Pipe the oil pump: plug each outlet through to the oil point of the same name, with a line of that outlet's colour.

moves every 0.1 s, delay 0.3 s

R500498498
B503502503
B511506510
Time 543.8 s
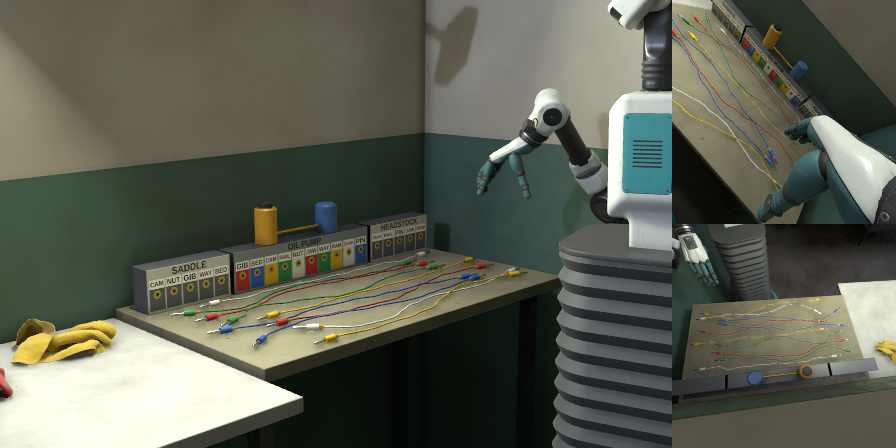C512 R599598803500600500414500551096t515488623i521606624m504606625r487607622l472604602e669606815

B521511520
B530516530
R492501500 B537520536
B542523540
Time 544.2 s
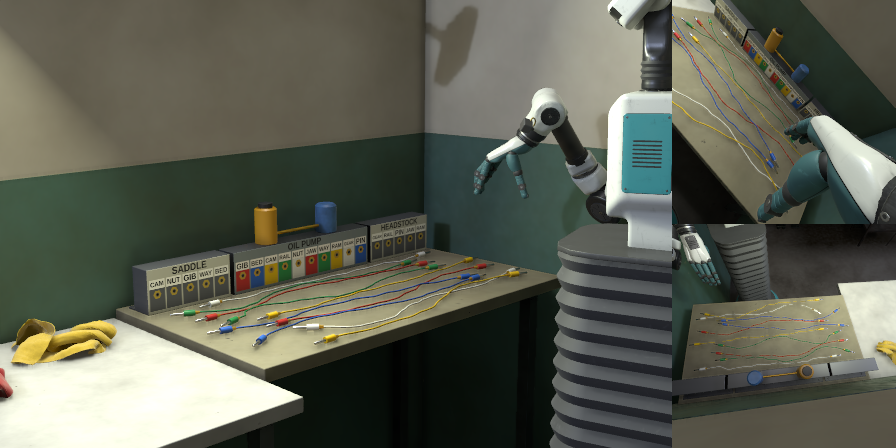C512 R592598801499600500413499549096t515488623i521606624m504606625r487607622l472604602e660606815

B542524541
B539522539
B535519534
B528515527
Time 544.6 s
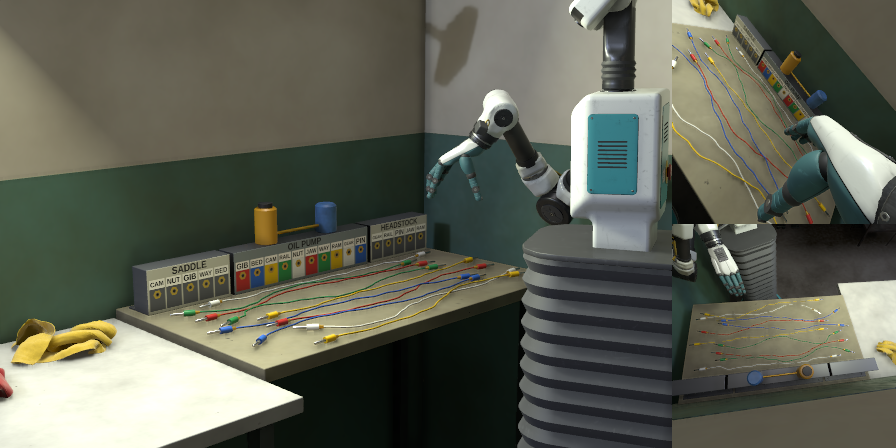C512 R559599794500600500407500538096t515488623i521606624m504606625r487607622l472604602e627606815

B518510518
B507504508
hold
hold
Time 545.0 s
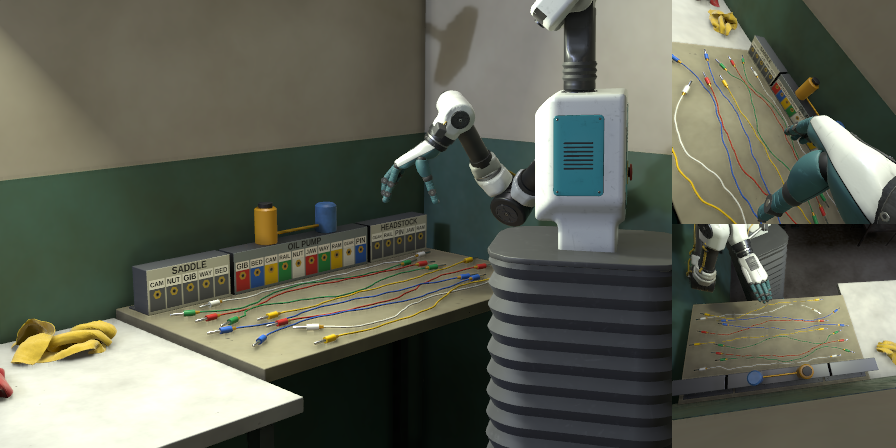C512 R539599786500600500405500530096t515488623i521606624m504606625r487607622l472604602e608605814

hold
hold
hold
hold
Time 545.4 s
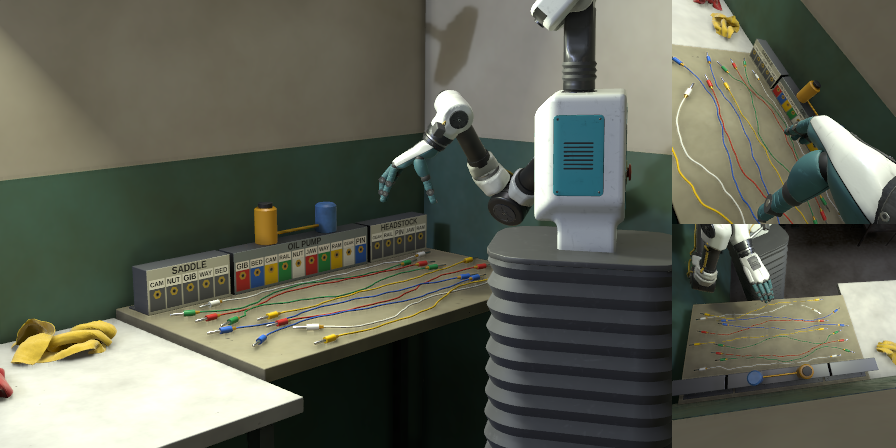C512 R540598786500600500405500530096t515488623i521606624m504606625r487607622l472604602e605605813

hold
hold
hold
Ri499500500m500495500r500499500
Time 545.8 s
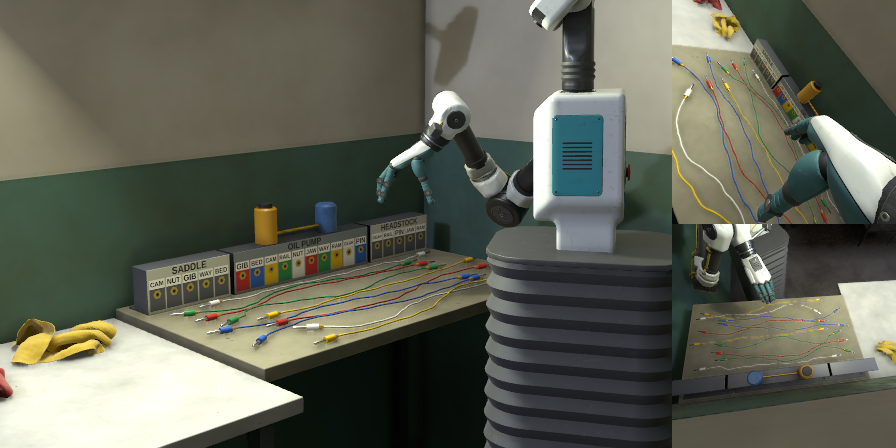C512 R538598785500600500404500530096t515488623i521606624m504606625r487607622l472604602e605606813

Ri497500500m500471496r500482501l500495503
Ri495500500m501446477r501452490l503467506
Ri495500500m502446460r502437461l507440489
Rm502467454r502454449l507441461
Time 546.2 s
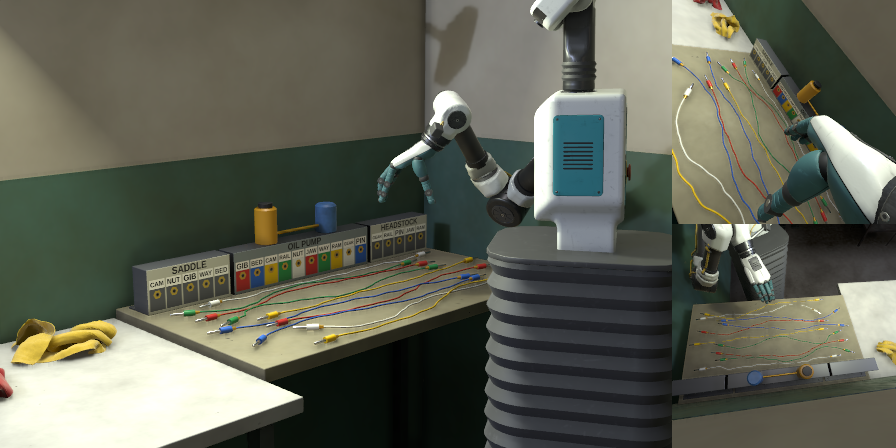C512 R539598785500600500405500530096t515488623i521606624m504604625r487606622l472604602e605606813

Rm501488470r502480458l502468454
Rm500499488r501497482l501493467
Rm500499496l501501490
Rr500500495l501500496
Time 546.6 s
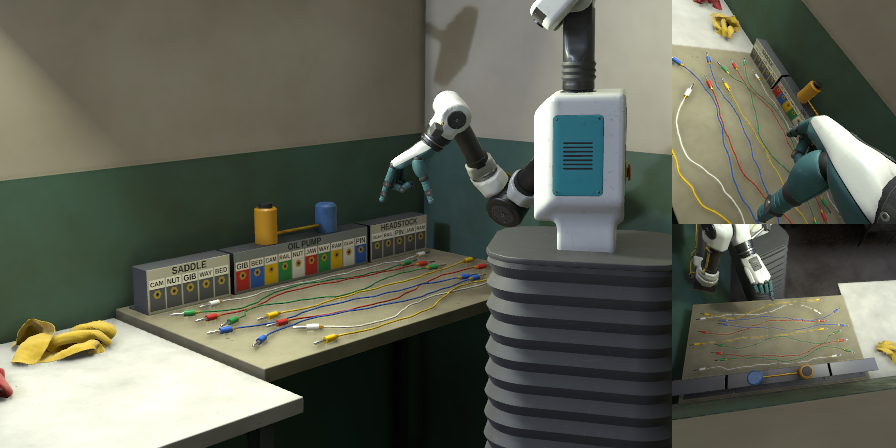C512 R539598785500600500404500530072t515488623i515605624m506544578r490540575l478537573e605606813

hold
R499498498r500500498
R498499497498500501500r500500499
R496499495496501502500
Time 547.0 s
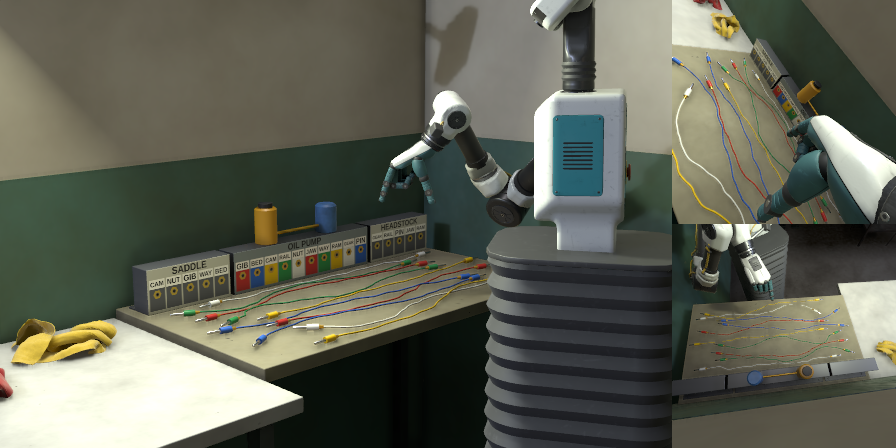C512 R539598785500600500404500530071t515488623i515605624m506543574r490540567l479539561e605606813

R495500494495502503500
R493500493493502503500
R492499492491502504500
R490499490489503505500
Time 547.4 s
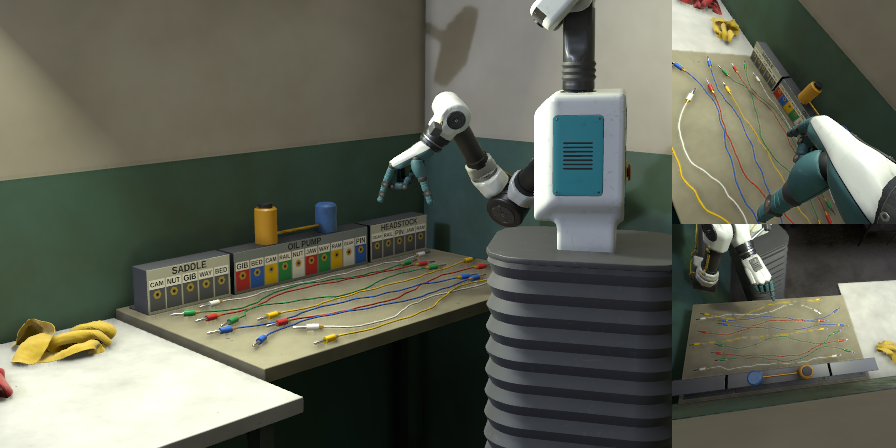C512 R537599784497600495405499531071t515488623i515605624m506543574r490540566l479539560e605606813

R489499489488504505500
R488499488486504505500
R487498487483504506500
R486497487481505506500
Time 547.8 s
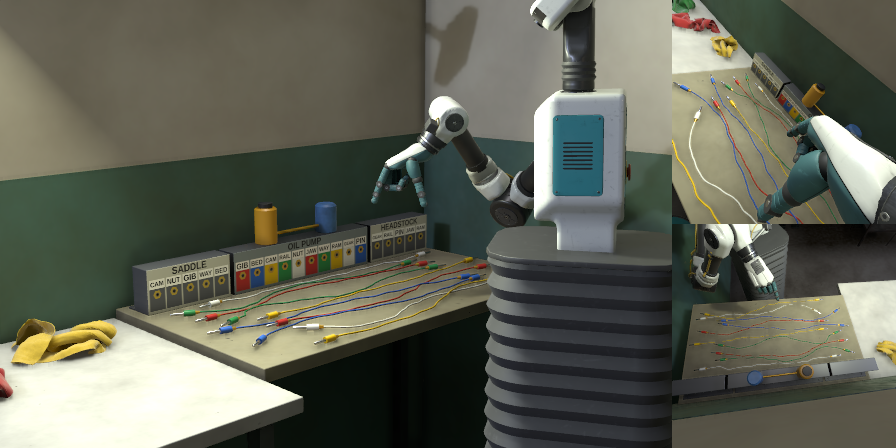C512 R533599780491598480406498535071t515488623i515605624m506543574r490540566l479539560e607607812

R486495487479507506500
R486493487477508506500
R485492488474509506500
R485490491472509506500
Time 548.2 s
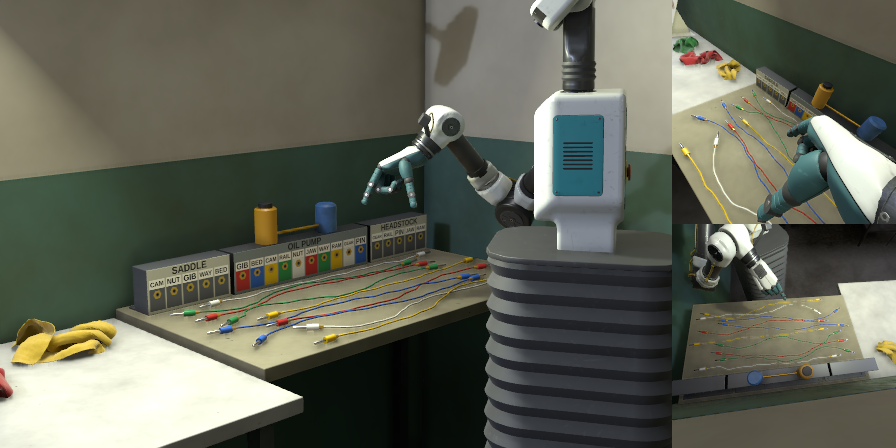C512 R526598774480587456409501543071t515488623i515605624m506543574r490540566l479539560e610609812

R484488493470510506500
R484486497468511505500
R484485501466512504500
R485484507465513504500
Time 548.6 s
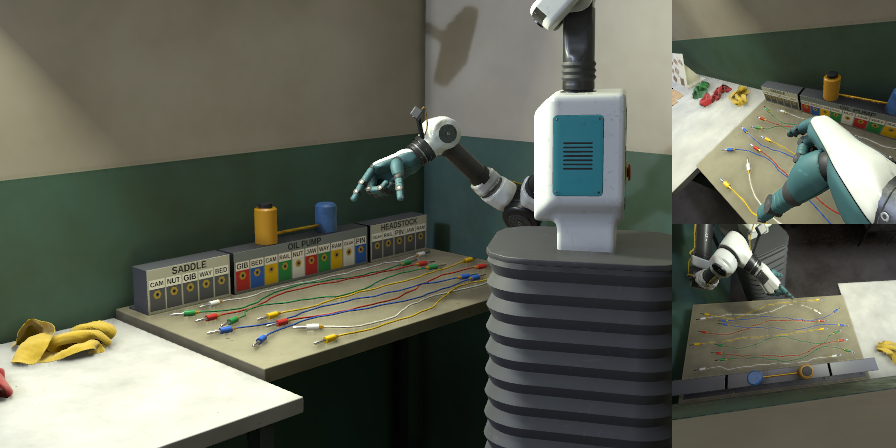C512 R519593769466561428415513552071t515488623i515605624m506543574r490540566l479539560e615610811

R486483512463514504500
R486483519461515503500
R487485526459515503500
R489488534458516504500
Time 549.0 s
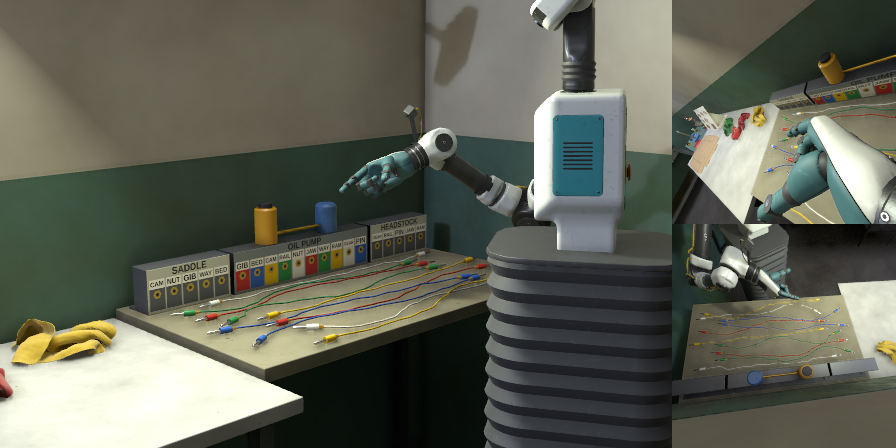C512 R513586771451523416423533554071t515488623i515605624m506543574r490540566l479539560e619611811

R492491541458517504500
R495494547458517504500
R498499554457518505500
R502504560457519507500
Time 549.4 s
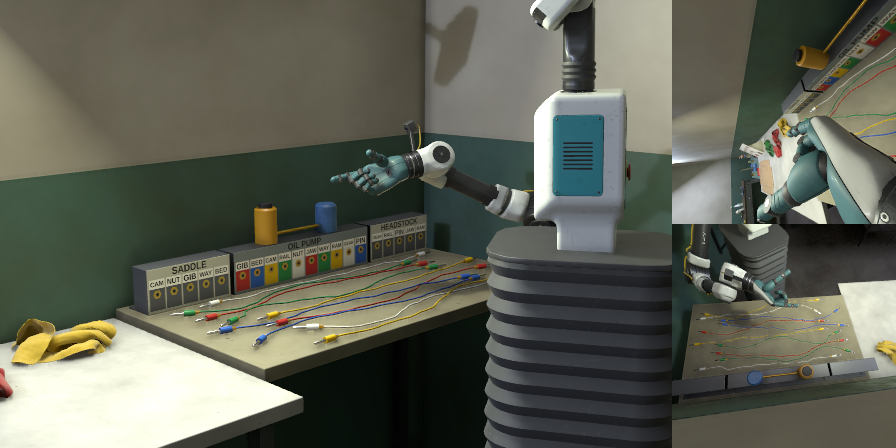C512 R506578787431466436433563539071t515488623i515605624m506543574r490540566l479539560e627612810

R508510563458520508500
R514515566459521509500
R519516567460521511500e514499498
R523511566459521514500
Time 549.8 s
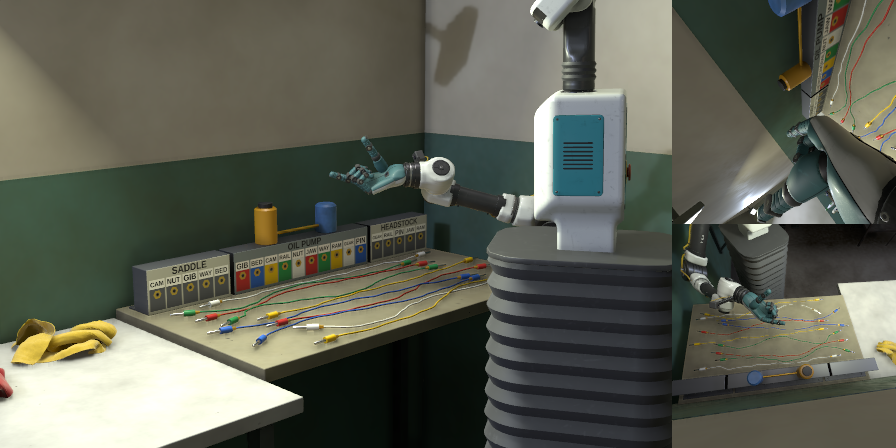C512 R507579815425435489434574513071t515488623i515605624m506543574r490540566l479539560e634613809

R526502564458520519500
R528497561458519523500
R529498558459519525500
R530505553461519524500
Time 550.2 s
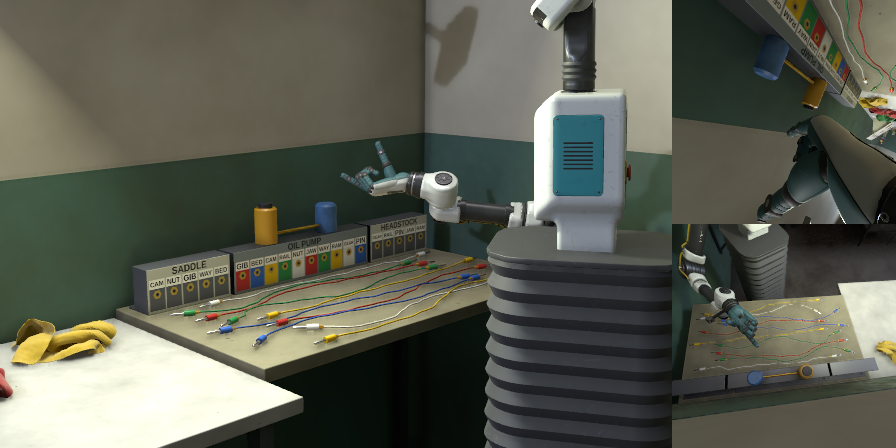C512 R516584843441432543423564494071t515488623i515605624m506543574r490540566l479539560e638613809

R530513546463519522500
R531518541465520522500
R530523535467520520500
R529527528469519518500
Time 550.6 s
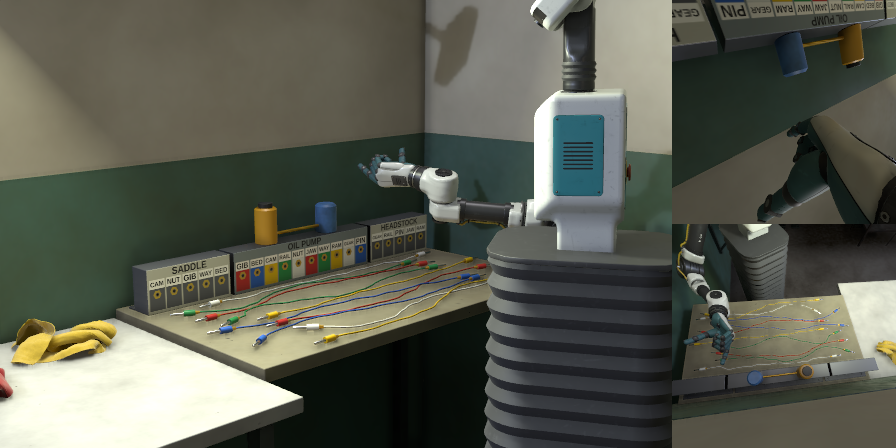C512 R532589872484464592403524492071t515488623i515605624m506543574r490540566l479539560e637612810

R528528522471519517500
R526529516473519516500
R524528511476518514500
R522528506477517512500
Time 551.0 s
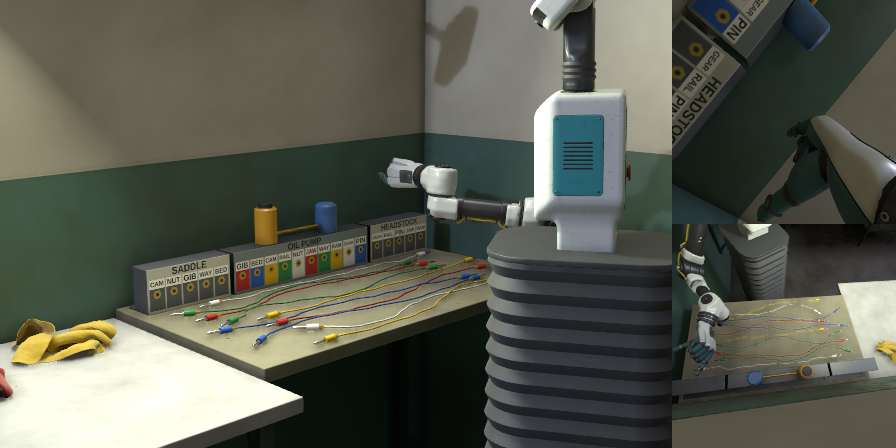C512 R545601885513504599401500513071t515488623i515605624m506543574r490540566l479539560e636611811

R520526502479516510500
R518524499482515508500
R516521497484514506500
R514519495485513505500
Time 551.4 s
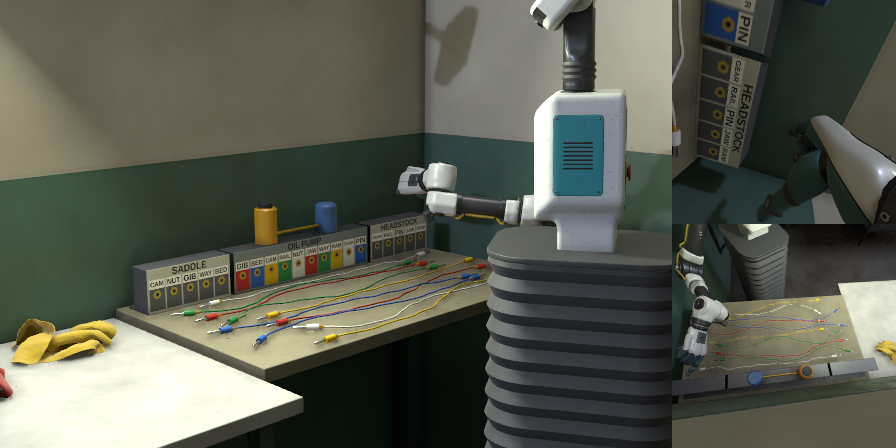C512 R556615889533542585409490540071t515488623i515605624m506543574r490540566l479539560e636610812

R512516494487512505500
R511513494489510504500
R509511494491508503500
R507508495493507502500
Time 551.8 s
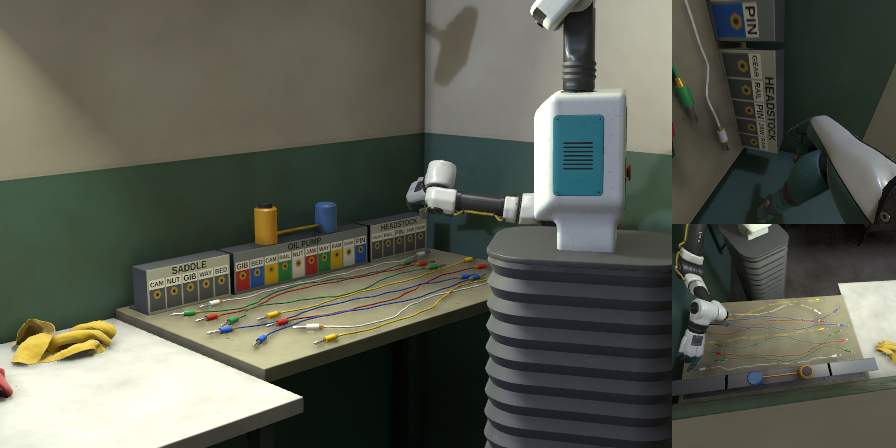C512 R563626887543563564420494560071t515488623i515605624m506543574r490540566l479539560e635609813

R505505496495505501500
R503502497497503500500
hold
R500499498
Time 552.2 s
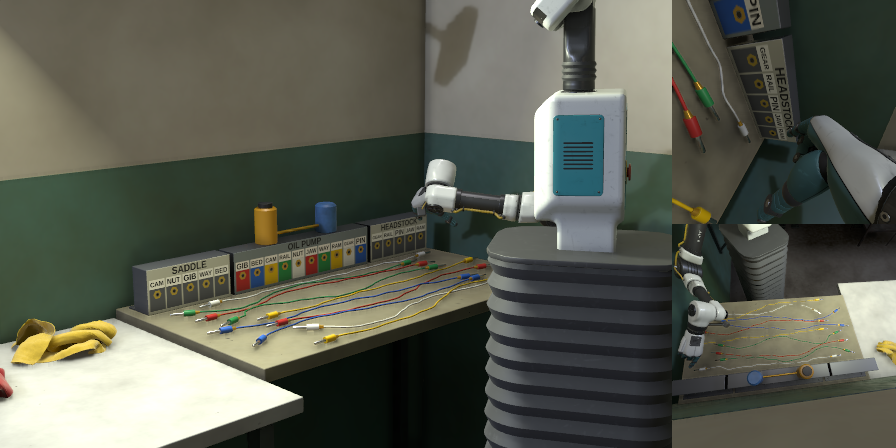C512 R567632885547573550428499569071t515488623i515605624m506543574r490540566l479539560e635609813

hold
hold
hold
hold
hold
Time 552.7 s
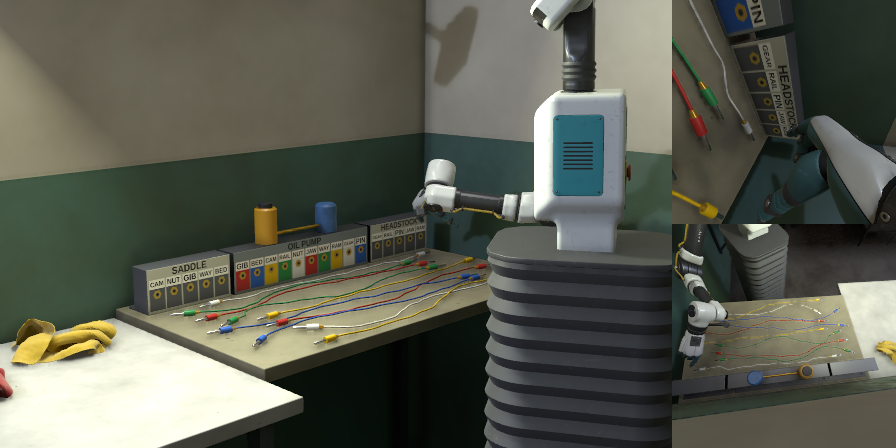C512 R568632884548573548429500570071t515488623i515605624m506543574r490540566l479539560e634609813

R500497498
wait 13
R496504503t500508502i500486502
R491511508t500512502i500483502
R486519513500501500500i500484501
R483524516t500511500i500489500
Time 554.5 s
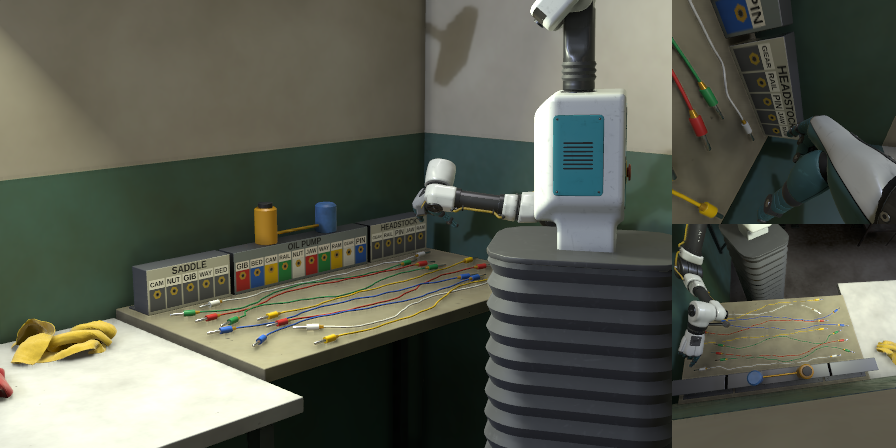C512 R568632884548573549429500570071t515488623i515605624m506543574r490540566l479539560e633610813

R484523513t500509500i500489500
R488517509t500508499i500488500
R494508505t500509500i500488500
R499502501t500509500i500488500
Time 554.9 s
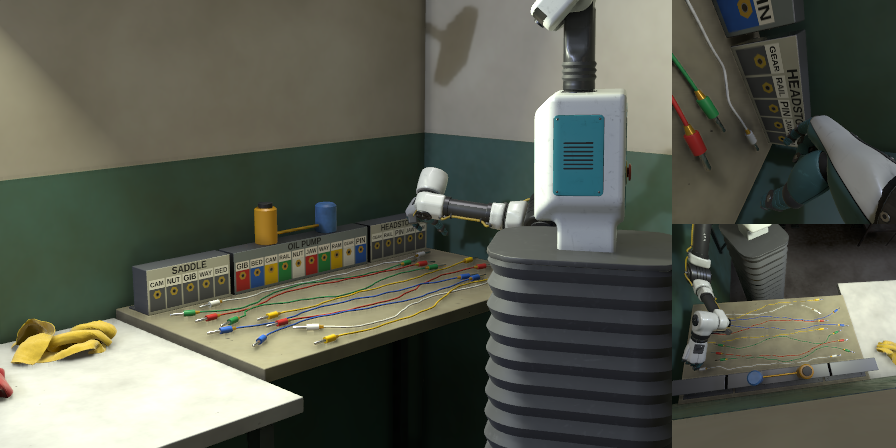C512 R562641891549573547430501571047t515502625i515585626m506543574r490540566l479539560e621615808

Rt500510500i500494500
Rt500509500i500494500
Rt500510500i500496500
Rt500511500
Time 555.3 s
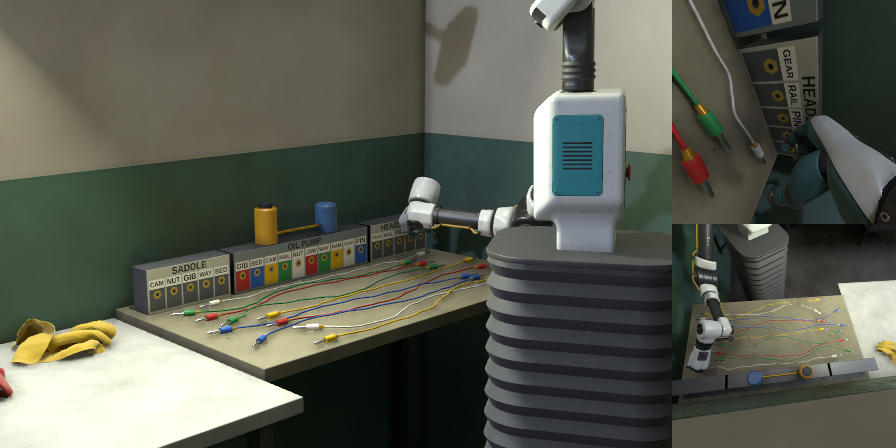C512 R559645893549573548430500571031t515511625i515573626m506543574r490540566l479539560e618615807

R501497499t500510498i501487497m500500499r500500499l500500499
Rt500504500i500499500m500501500
Rt500501500
Ri499506501m500500501
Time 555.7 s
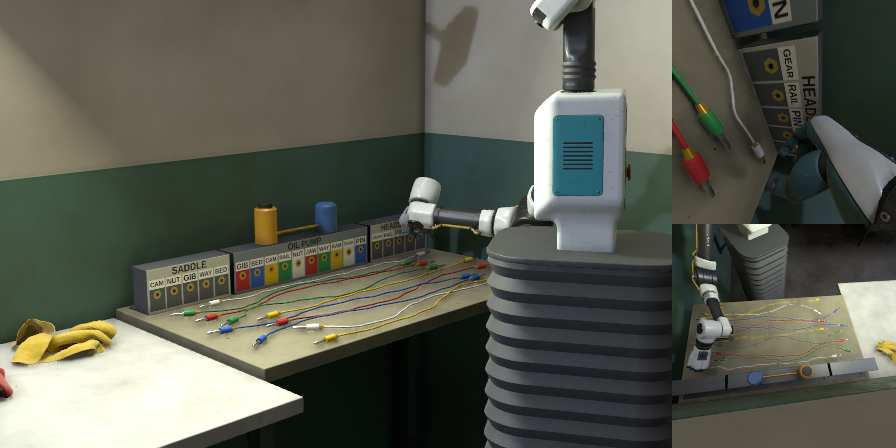C512 R559645893548573548429500571015t515525625i516566626m506543574r490540566l479539560e618615807

Rr500500501
hold
R499500501
R496504504500501500500
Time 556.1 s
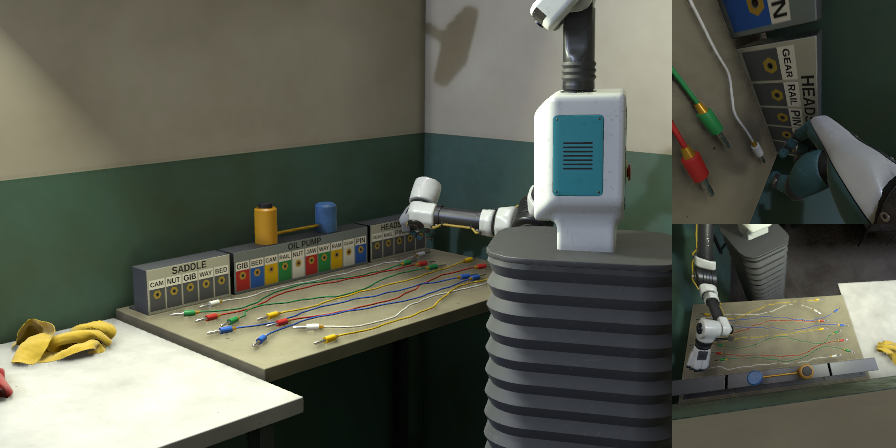C512 R560645893548573548429500571012t515527625i515565625m506544574r490540566l479539559e618615807

R493511505
R493520505
R494522504
R497518502
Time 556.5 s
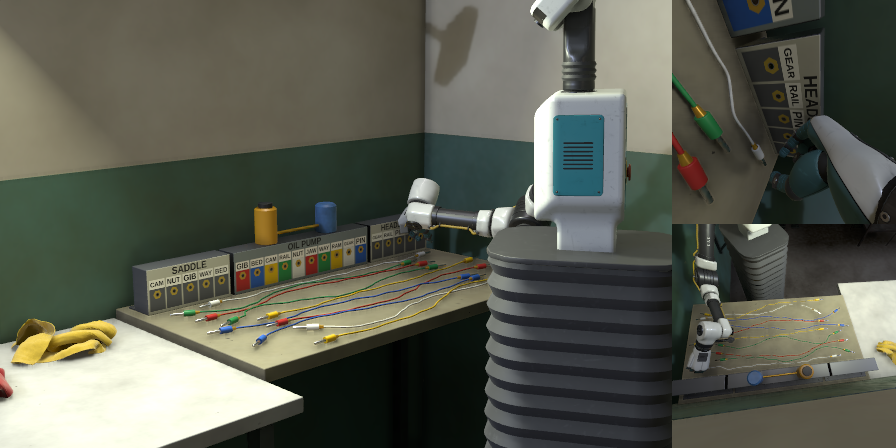C512 R558648894549573547430500572012t515527625i515566625m506544575r490540566l479539559e615616806

R499512500
R500507499
R501504499t500506500i500495500
R501502498
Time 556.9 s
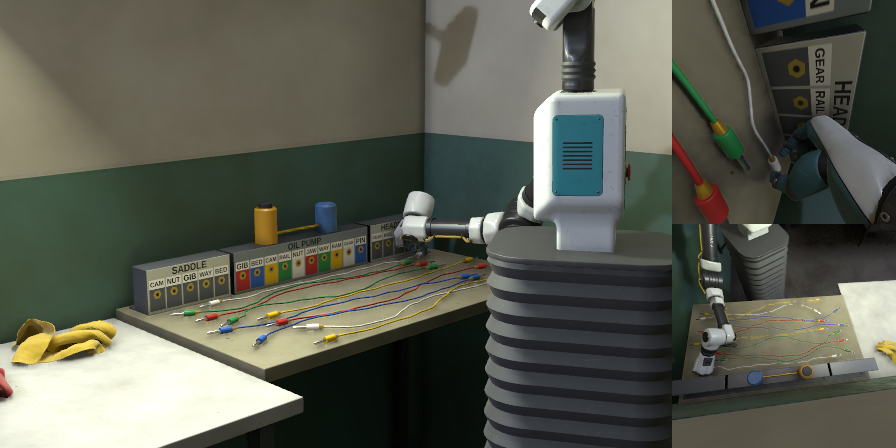C512 R556656896549573547430501572012t515527625i515566625m506544575r490540566l479539559e610616804

Rt501506500
Rt501506500i501493500
R502501499t501505500
Rt501506500i501492500
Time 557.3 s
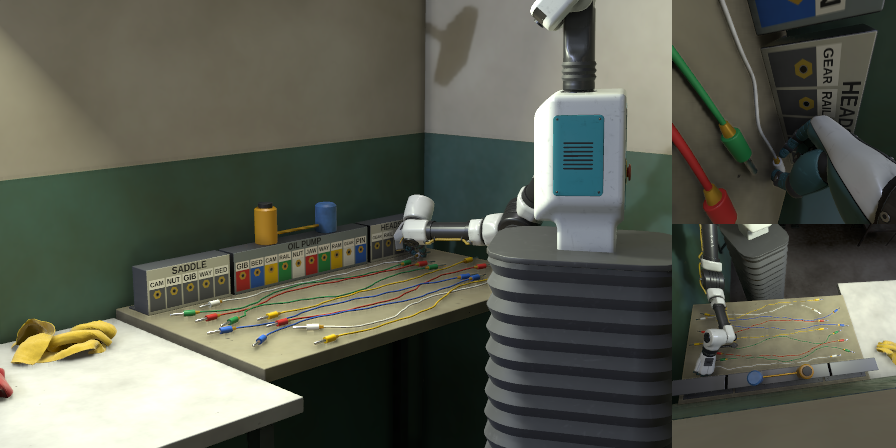C512 R556657896549573548430500571007t514532625i515564626m506543574r490540566l479539559e609617803

R502500498t500502500i501492499
Rt501505498i502491497m500500499r500501499
Rt501509496i502487495m500500497r500500497l500501498
R502500498t502513495i503486494l501500497
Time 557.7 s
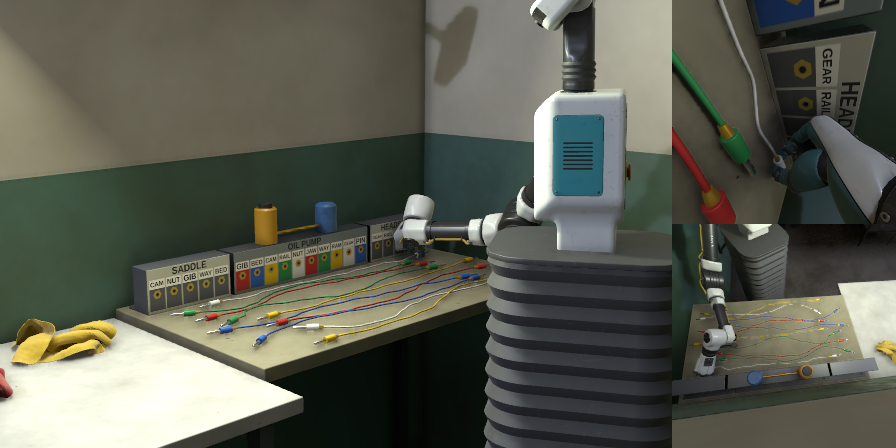C512 R556657896548573548430500571002t515535625i515561627m506543574r490540566l479539559e610617803

Rm500500497r500500497l501501497
Rt501513496i502487496m500500497r500500497l501501498
Rt501512496m500500497r500500497l501501498
R502497497m500500497r500500497l500500498
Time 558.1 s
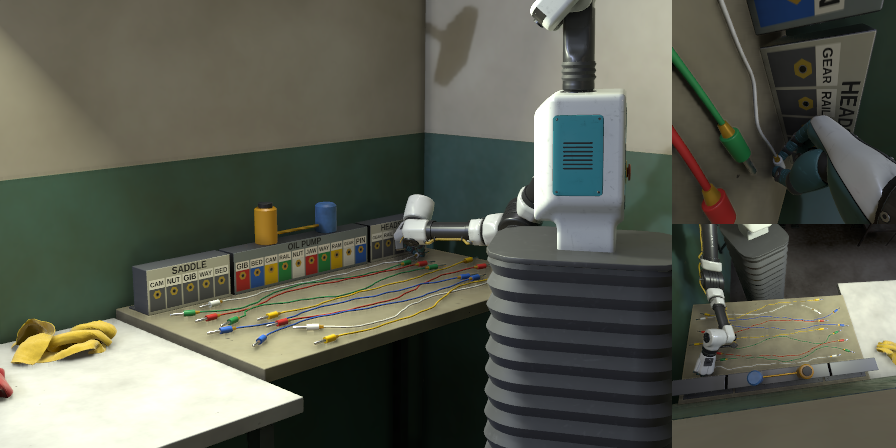C512 R556657896549573548430500571001t515536624i516559626m506544572r490540563l479539557e610617803

R504493496
R505485492t501510497i502489496m500500497r500500497l500500498
R506477485500499500500t500507498i501492497m500500497r500501497l500501498
R505473481501494500500t501505499i501493498r500501499
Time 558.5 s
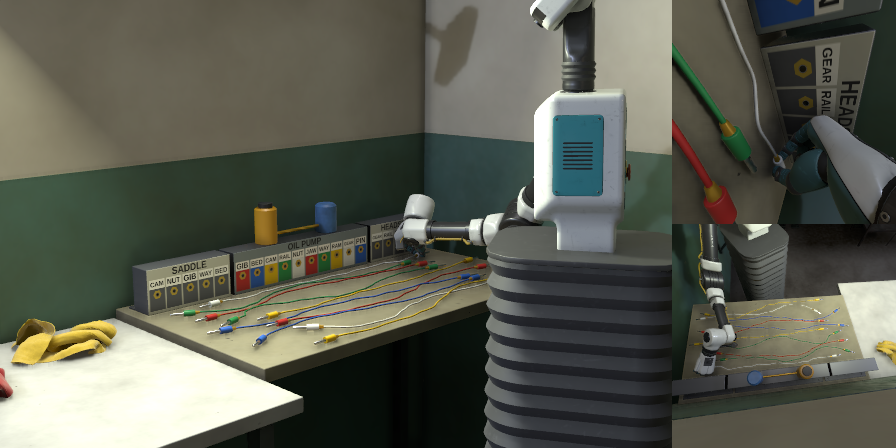C512 R557656895549573548430500571001t515536624i516559626m506544568r490540560l479540554e611617804

R502476478500487500500t501507498r499502500l500501500
R500482478500483500500t501509498i501492498
R497487480500481500500t501510497i502491497m500501499r499502499
R496491482500481500500t501511497i502489497l500500499
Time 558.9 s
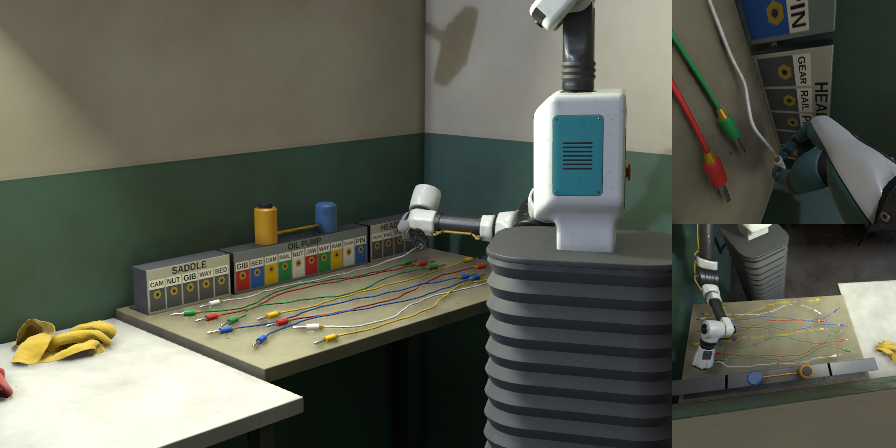C512 R558647889544573553423500564002t515535625i516559626m506544565r490541558l479541552e622617805

R495493484499481500500t501512496i502488496m500501498r500501498
R494495485499481500500t501513496i502487496l500500498
R493496487500481500500t501512496i501488496
R493497488500480501500t501508498i501492498
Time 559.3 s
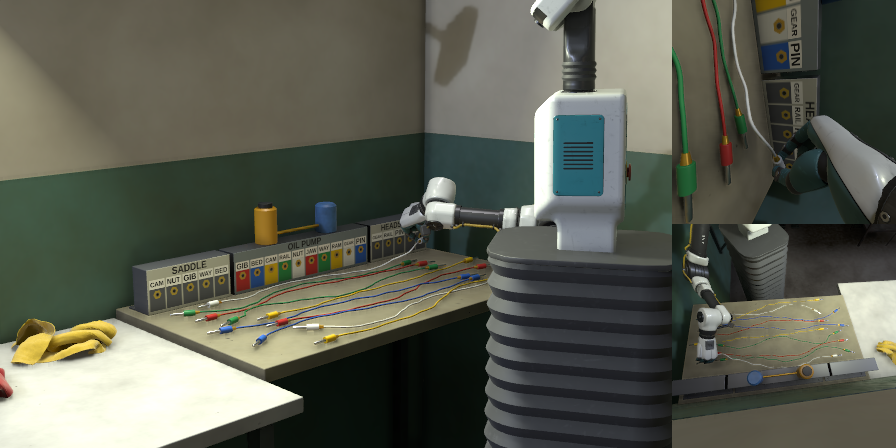C512 R556643881528573563409500540001t515535624i516559626m506545564r490543557l478541552e637613809

R493498489500481501500t501506498i501493498l501500500
R493498489500481500500t501507498m500499501r500500501l501500501
R492499490500481500500t501506498m500499502r500499502l501500502
R492500491500481500500t501507498
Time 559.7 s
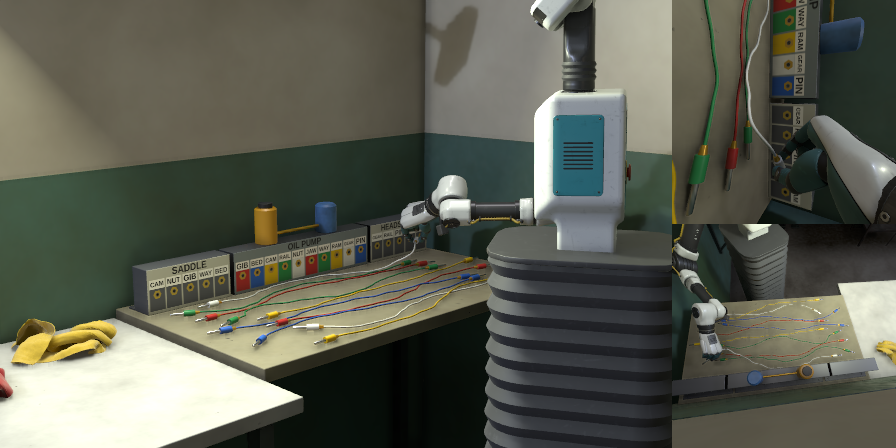C512 R552643877511573568401500516002t515535624i515560626m506545563r490543557l478541551e644607812

R492501492500481500500
R491501493500480500500
R491501495500480500500
R490501496499481500500t501509497i501492497m500500501
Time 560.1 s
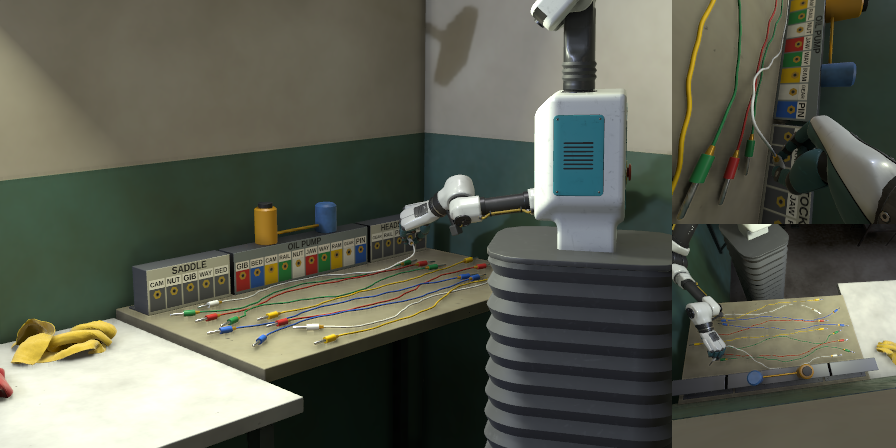C512 R548643873489573568401500484002t515535624i516560626m506544565r490542558l479541553e651597818

R490502498499482500500t501507498i501493498
R490503499500482500500t501508498i501492498
R490503501500483500500t501507498i501492498
R490502502500485500500t501508498i501491497
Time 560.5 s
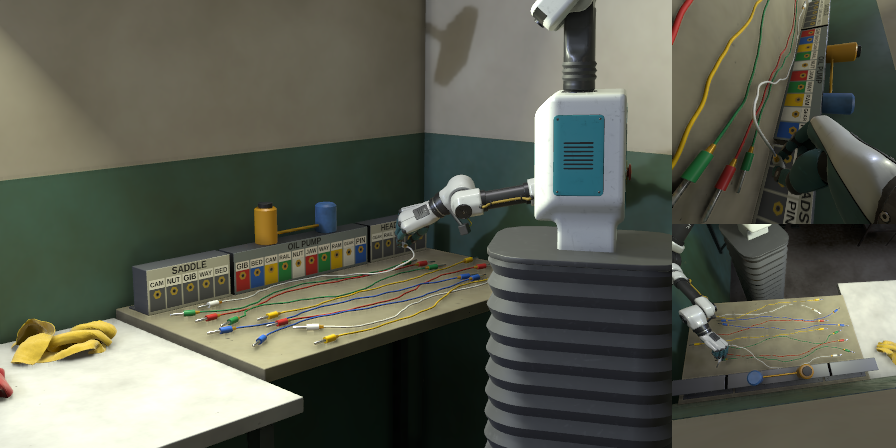C512 R543645871471573562409500458001t515535624i516560626m506544566r490542559l479541553e650592821

R491501502500487500500t501509498i501490497m500500499r500501499
R493501502500489500500t501508498i501491498m500501498l500500499
R495500502500493500500t501507498i501494498m500500499
R497499501500496500500i501493498m500500501r500500501l500500501
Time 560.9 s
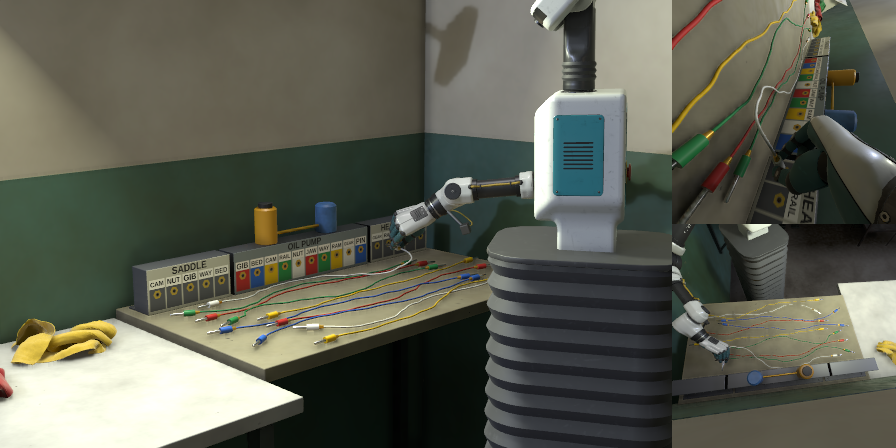C512 R539646872459573555420500440001t515535624i516559626m506544566r490542559l479541553e645592823

Rr500499501
hold
R500499499
hold
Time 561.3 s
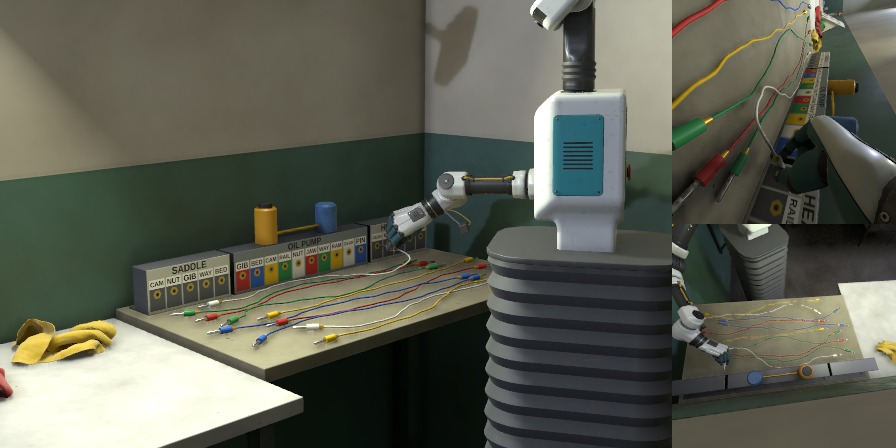C512 R537647874454573551426500433001t515535625i516560626m507544565r490542558l478541553e641594823

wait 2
R500498498
hold
R500498498
R500498498
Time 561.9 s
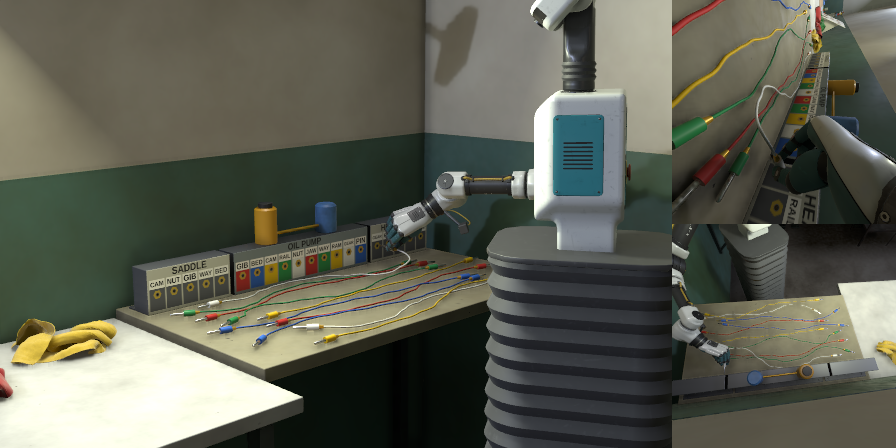C512 R537647874454573551426500433001t515535624i515560626m507544566r490542559l478541554e640594823

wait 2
R499498501499500499500
R498497502498499497500
R497497502498500498500
R497498502
R497499502500500500500
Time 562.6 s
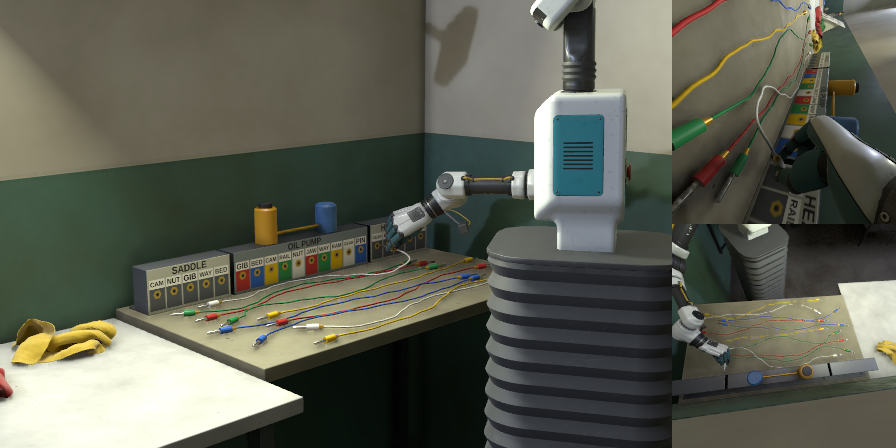C512 R537647874454573550426500433001t515535624i515560626m507544566r490542559l478541554e640595823

R497498502
R497498502
R497498502
hold
